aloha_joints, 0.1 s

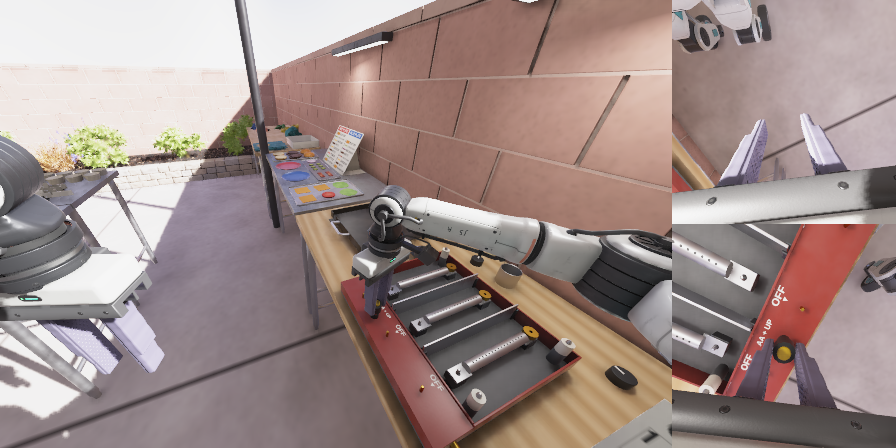R joints 85 25 -85 85 -94 92 -159, 508 -108 942, 0 1 -100, -62 79 1, 29. L joints 114 68 -93 128 -71 99 -118, 330 270 1065, 0 0 -100, 0 100 0, 47. Torso joints 388. Base. Camera 160 -3 1380, 85 -3 -52, -3 -100 0
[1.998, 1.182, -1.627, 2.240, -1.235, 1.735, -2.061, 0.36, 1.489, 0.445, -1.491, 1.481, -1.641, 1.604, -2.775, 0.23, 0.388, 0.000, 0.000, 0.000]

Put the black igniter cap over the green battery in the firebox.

[1.998, 1.182, -1.627, 2.240, -1.235, 1.735, -2.061, 0.36, 1.481, 0.445, -1.496, 1.480, -1.648, 1.595, -2.776, 0.18, 0.388, 0.000, 0.000, 0.000]
